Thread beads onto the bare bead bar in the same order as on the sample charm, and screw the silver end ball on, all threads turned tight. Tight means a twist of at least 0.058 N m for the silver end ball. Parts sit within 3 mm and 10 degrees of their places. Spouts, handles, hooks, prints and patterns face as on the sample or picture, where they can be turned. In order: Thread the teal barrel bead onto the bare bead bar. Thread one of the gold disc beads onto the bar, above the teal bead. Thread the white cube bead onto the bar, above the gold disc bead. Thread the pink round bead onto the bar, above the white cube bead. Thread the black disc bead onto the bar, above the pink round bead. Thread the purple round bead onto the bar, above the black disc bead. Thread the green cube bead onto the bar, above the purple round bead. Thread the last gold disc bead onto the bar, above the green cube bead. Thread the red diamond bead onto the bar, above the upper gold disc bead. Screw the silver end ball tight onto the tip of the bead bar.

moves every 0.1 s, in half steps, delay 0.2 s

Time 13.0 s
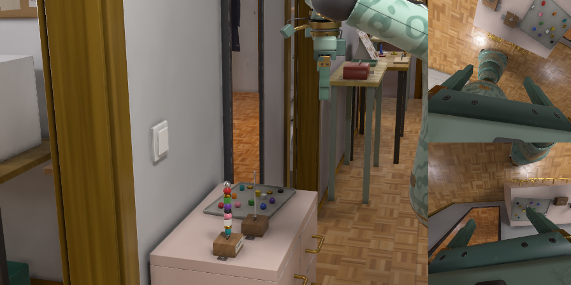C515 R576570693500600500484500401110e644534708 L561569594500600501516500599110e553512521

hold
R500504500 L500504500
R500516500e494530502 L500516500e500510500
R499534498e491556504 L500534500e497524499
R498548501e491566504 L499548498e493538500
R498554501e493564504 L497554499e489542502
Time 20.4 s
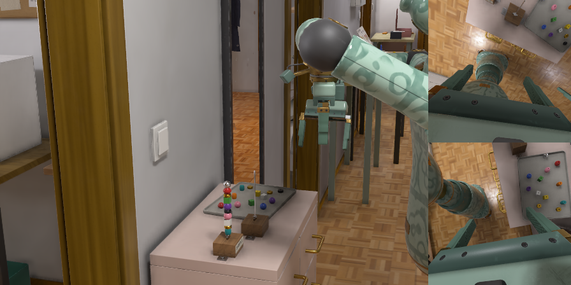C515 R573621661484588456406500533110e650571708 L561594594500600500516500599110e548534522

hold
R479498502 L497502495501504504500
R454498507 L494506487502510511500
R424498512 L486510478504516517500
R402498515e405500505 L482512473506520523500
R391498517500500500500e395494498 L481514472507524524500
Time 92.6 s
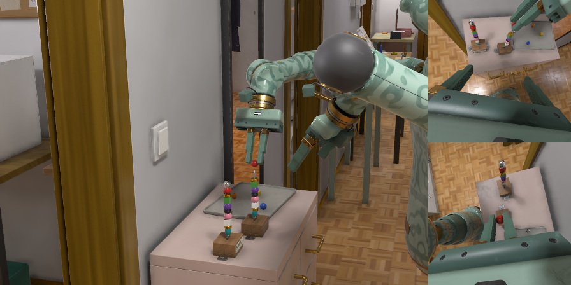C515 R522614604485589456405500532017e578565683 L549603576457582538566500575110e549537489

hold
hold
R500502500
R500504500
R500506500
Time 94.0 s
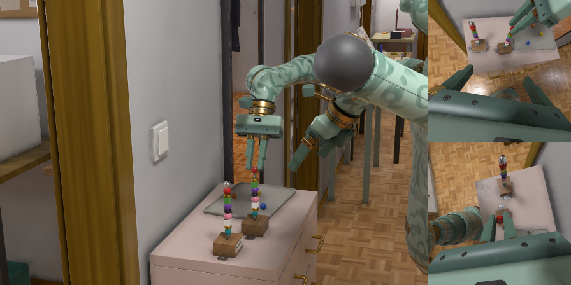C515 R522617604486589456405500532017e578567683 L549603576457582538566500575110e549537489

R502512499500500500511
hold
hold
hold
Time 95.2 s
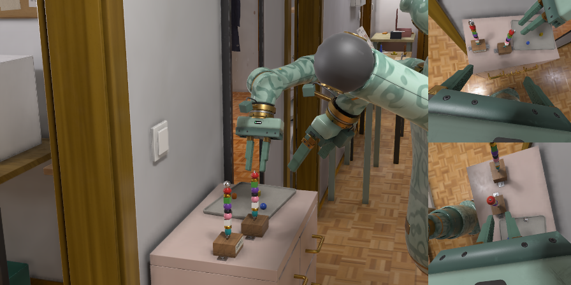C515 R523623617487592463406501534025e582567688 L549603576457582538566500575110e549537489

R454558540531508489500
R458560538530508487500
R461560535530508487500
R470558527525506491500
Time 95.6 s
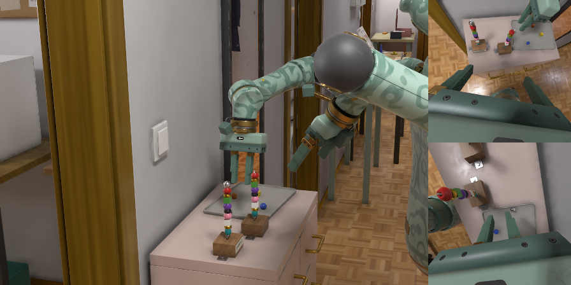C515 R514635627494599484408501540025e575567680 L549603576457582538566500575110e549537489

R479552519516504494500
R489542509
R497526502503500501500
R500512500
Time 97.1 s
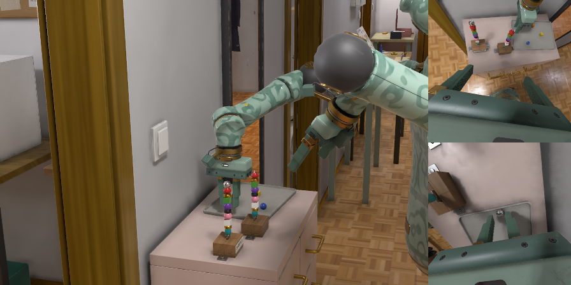C515 R508651632501600500410501543025e567573668 L549603576457582538566500575110e549537489

R500512500
hold
hold
R503498501500500500487
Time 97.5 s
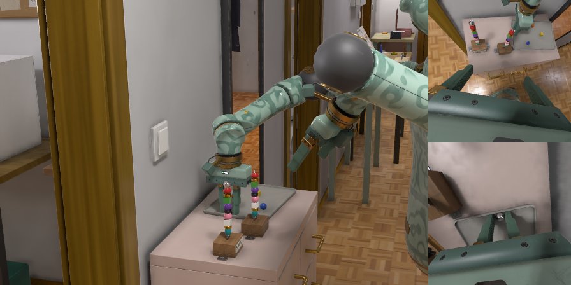C515 R508655632501600500410501543025e566576667 L549603576457582538566500575110e549537489

hold
hold
R500498500500500500494
R500496500
R502478499
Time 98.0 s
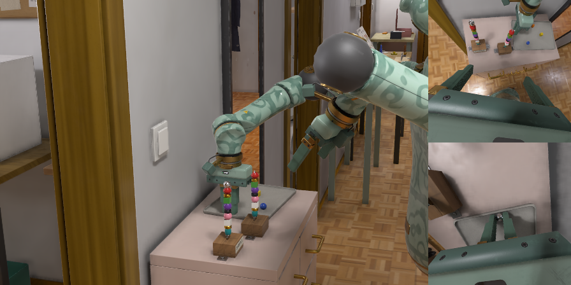C515 R508655632501600500410501543016e566576667 L549603576457582538566500575110e549537489

R502458499500496500500
R502448499500482500500
R502446496500470500500
R503444493500464500500
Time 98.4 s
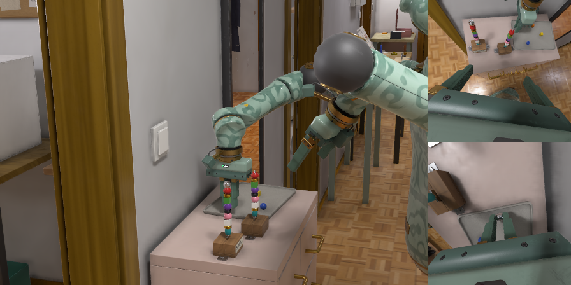C515 R508649632500600500409500541016e567573668 L549603576457582538566500575110e549537489

R506444491500462500500
R508446487500462500500
R511448483500462500500
R511448481500462500500
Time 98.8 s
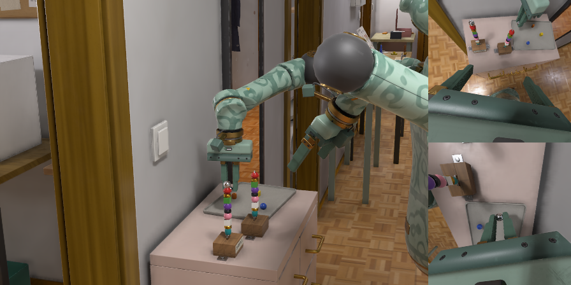C515 R509638631500600500401500515016e567566669 L548603576457582538566500575110e549537489

R511448481500462500500
R512450478500462500500
R512450478502464499500
R513450477502462499500
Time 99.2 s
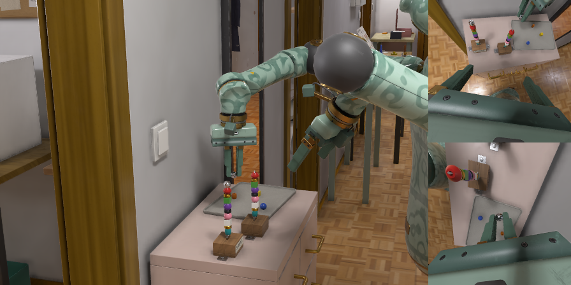C515 R511627627500600500401500486016e568558669 L549603576457582538566500575110e549537489

R515452476500462500500
R517456472500464500500
R519458468500464500500
R521464462500462500500
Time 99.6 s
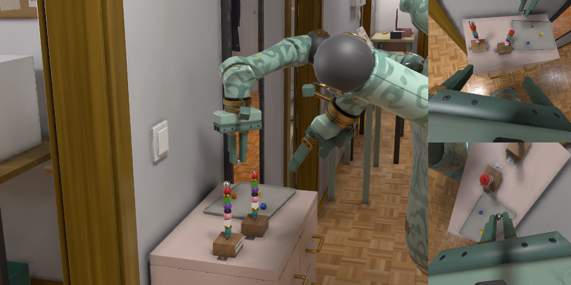C515 R514616622500600500409500459016e569552667 L549603576457582538566500575110e549537489

R524474460500462500500
R524488457500464500500
R523500458500470500500
R522510464499482498500
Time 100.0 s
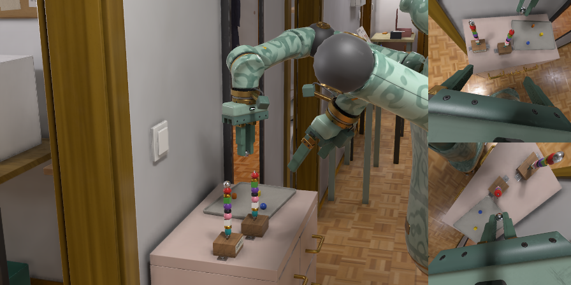C515 R518610613500600500424500435016e569547664 L549603576457582538566500575110e549537489

R519516471
R511512483
R504506492
R502502499
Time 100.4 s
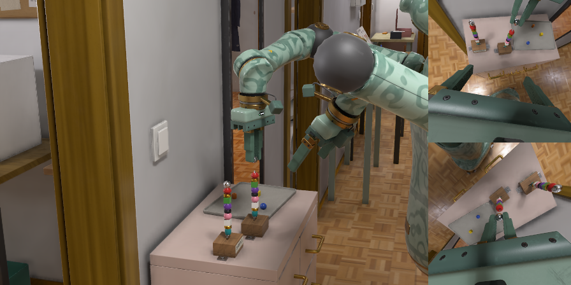C515 R522612606500600500432500427016e568547662 L549603576457582538566500575110e549537489

hold
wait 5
R500500500
R500504500
R502508499
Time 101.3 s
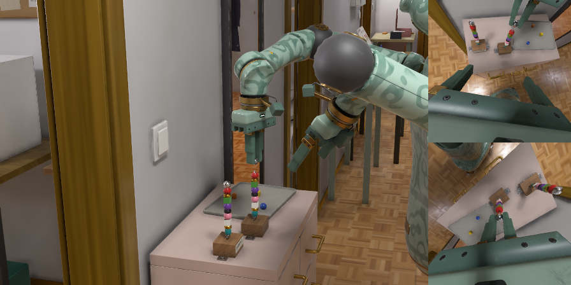C515 R522613606500600500432500427016e568547661 L549603576457582538566500575110e549537489

R503508501
R503508501
R500508500
R500508500
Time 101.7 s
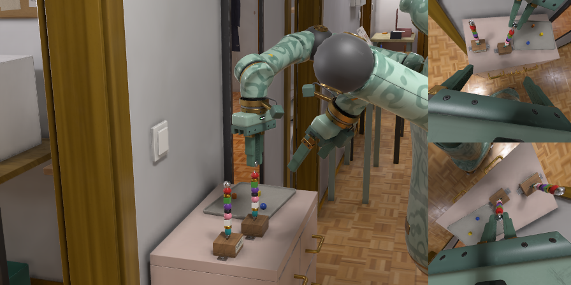C515 R522615606500600500432500427016e567548661 L549603576457582538566500575110e549537489

R500506500
R500508500
R502508499
R502508499
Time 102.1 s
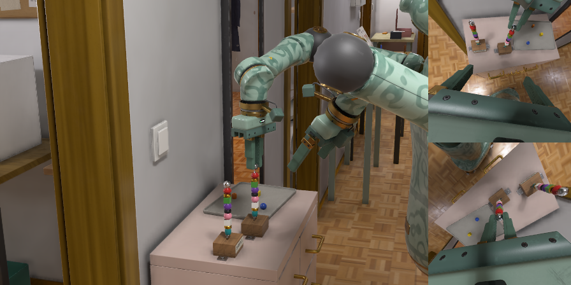C515 R522616606500600500432500427016e567549661 L549603576457582538566500575110e549537489

R501508502
R502498499
hold
R500500500
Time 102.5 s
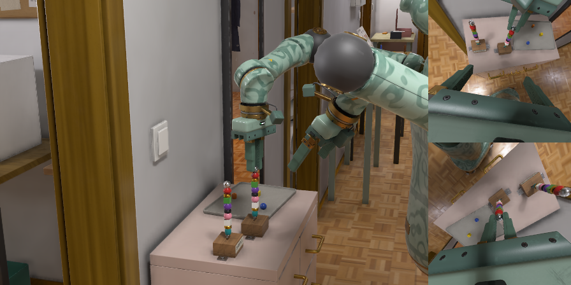C515 R522618606500600500432500427016e567550661 L549603576457582538566500575110e549537489

hold
hold
hold
R501500502500544500500
R503500501500588500500
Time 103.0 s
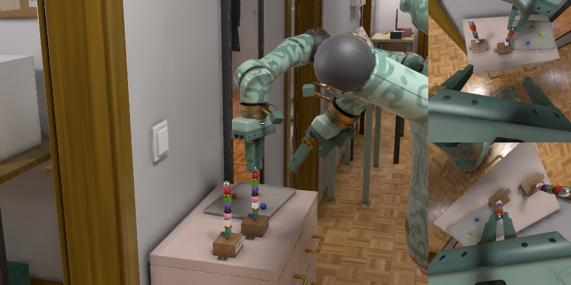C515 R522618606500600500432500427016e567550661 L549603576457582538566500575110e549537489

R503500501500604500500
R503500501500604500500
R503500501500606500500
R504500499499606498500
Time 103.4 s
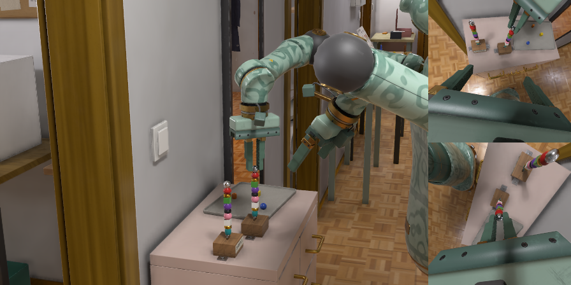C515 R523618606500600500402500479016e567551662 L549603576457582538566500575110e549537489

R504500499499606498500
R504500499499606498500
R505500497499606498500
R505500497499606498500
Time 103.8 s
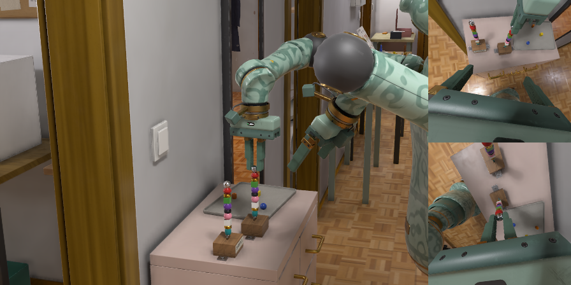C515 R523618606500600500417500555016e567553663 L549603576457582538566500575110e549537489

R503500498499606498500
R502500499499606498500
R501500497497606499500
R501500497498606501500
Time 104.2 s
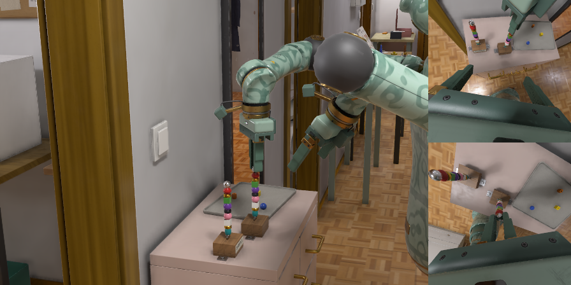C515 R523618606500600500481500598016e566555663 L549603576457582538566500575110e549537489

R501500497500604500500
R499500498499606498500
R499500498497606499500
R499500498498606501500
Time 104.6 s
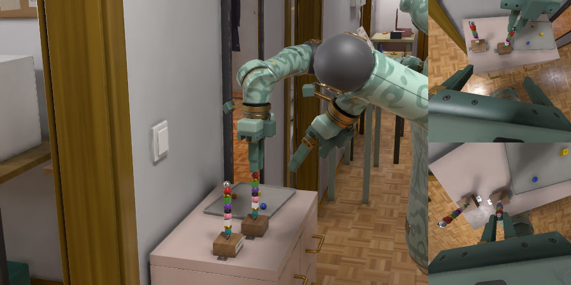C515 R523618605500600500556500583016e566558664 L549603576457582538566500575110e549537489

R499500498500606500500
R499500498499606498500
R499500498497606499500
R498500501498606501500
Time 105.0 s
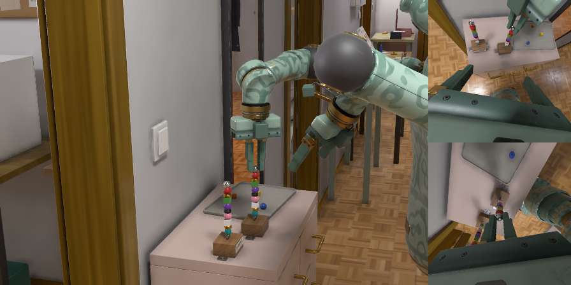C515 R523618605500600500598500518016e565561664 L549603576457582538566500575110e549537489

R498500501500606500500
R498500501499598498500
R500500500500560500500
R502500499500522500500
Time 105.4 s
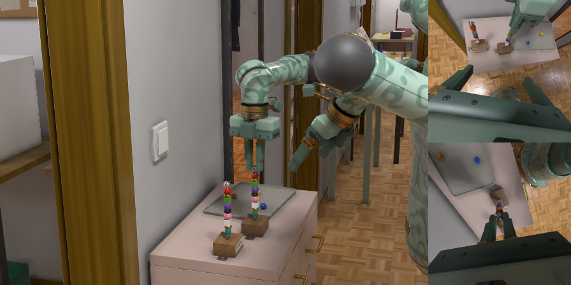C515 R522618605500600500582500443016e565565664 L549603576457582538566500575110e549537489

hold
hold
R501500502500500500510
hold
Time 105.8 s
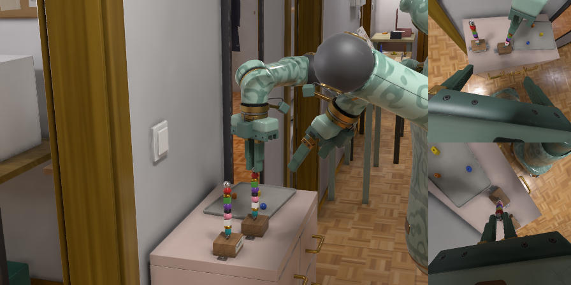C515 R522618605500600500570501429016e565566663 L549603576457582538566500575110e549537489

R502498499500492500500
R503498498500454500500
R503498498500416500500
R502498499500396500500
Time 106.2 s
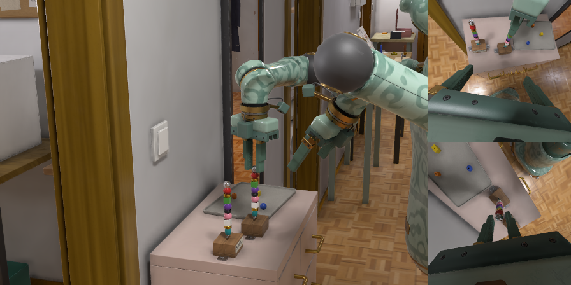C515 R522618605500600500575501433026e565566664 L549603576457582538566500575110e549537489

R503498501500392500500
R503500501500392500500
R503498501501392502500
R503500501501392502500
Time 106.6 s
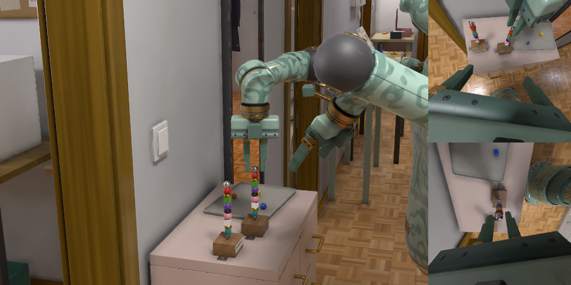C515 R523618605500600500600500504026e565563664 L549603576457582538566500575110e549537489

R503498501501394502500
R501498502500394500500
R501498502500392500500
R501500502501392502500
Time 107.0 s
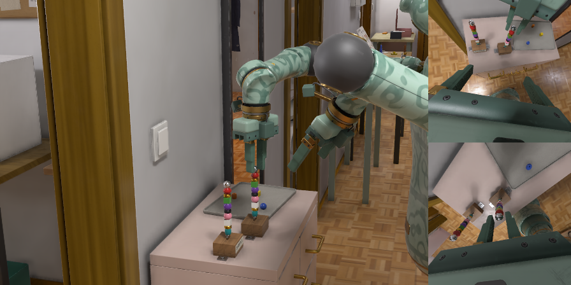C515 R523618605500600500567500574026e566559664 L549603576457582538566500575110e549537489

R501500502501392502500
R501498502500392500500
R500498500500394500500
R500500500501392502500
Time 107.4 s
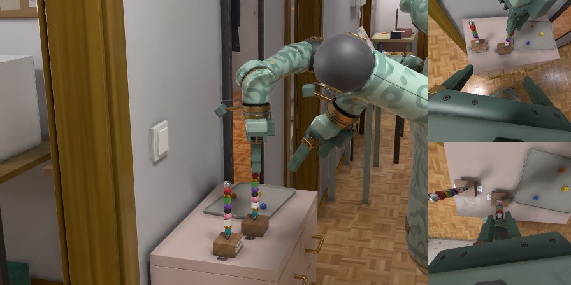C515 R523618606500600500492500600026e566556664 L549603576457582538566500575110e549537489

R500500500501392502500
R500498500501392502500
R500498500500392500500
R502500499502392499500
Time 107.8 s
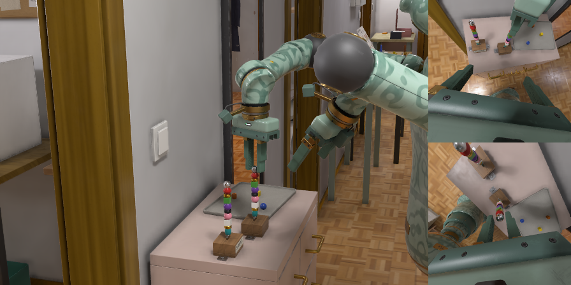C515 R523618606500600500423500564026e567553663 L549603576457582538566500575110e549537489

R500498500501392502500
R500498500501392502500
R500500500500392500500
R502500499500392500500
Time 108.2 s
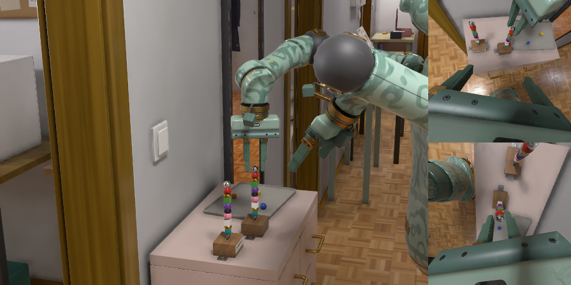C515 R523618606500600500400500498026e567551662 L548603576457582538566500575110e549537489

R502498499501392502500
R500498500501392502500
R500500500502392499500
R502500499502392499500
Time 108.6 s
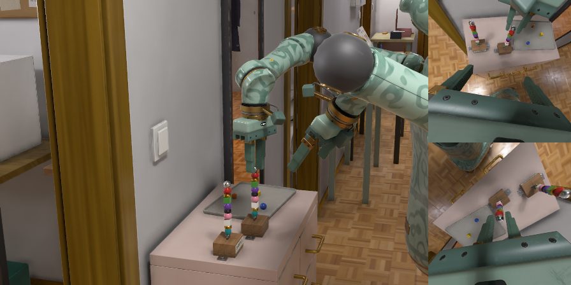C515 R523618606500600500440500420026e567549661 L549603576457582538566500575110e549537489

R502498499501400502500
R503498501501436502500
R503498501500478500500
R500500500
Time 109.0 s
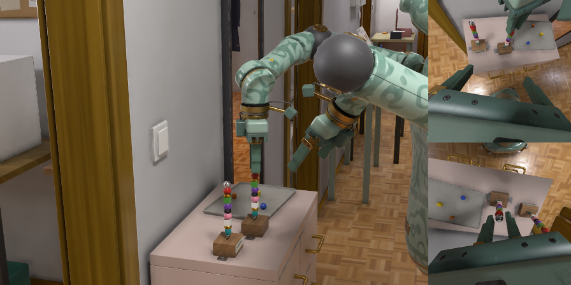C515 R523618606500600500510500401026e567548661 L548603576457582538566500575110e549537489

R500500500500500500487
hold
R502498499
R502498499500502500494
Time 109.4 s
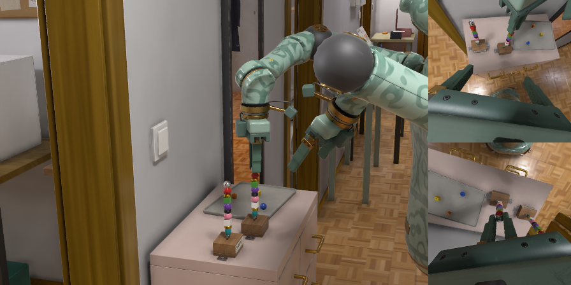C515 R523618606500600500515500401016e567548661 L548603576457582538566500575110e549537489

hold
R500498500500500500500
R500498500500506500500
R502498499500546500500
R502500499500586500500
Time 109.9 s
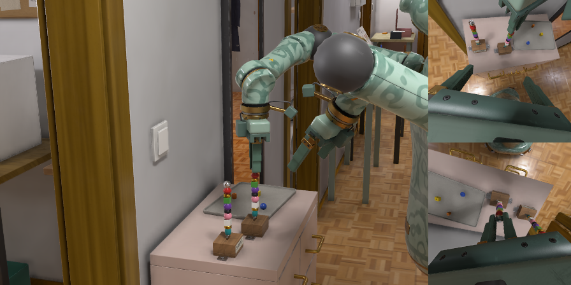C515 R523618606500600500514500401016e567548661 L548603576457582538566500575110e549537489

R502500499500606500500
R501498502497610499500
R501498502497610499500
R502498499499608498500
